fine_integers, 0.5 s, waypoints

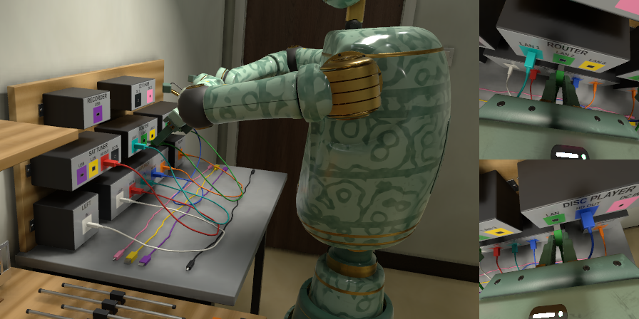R 565 -292 185, 67 -1 -74, 0 -100 1, 14. L 566 -105 184, 66 0 -75, -1 -100 0, 14. Base. Camera 82 1110 531, 19 -94 -29, -97 -22 7
56526,-29215,18492,29284,-3,11212,1375,56590,-10519,18436,-29355,158,-11159,1375,0,0,0

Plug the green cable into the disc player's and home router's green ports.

58545,-29133,18536,29232,25,11197,0,58769,-10526,18460,-29362,17,-11311,0,-25,-1,-5
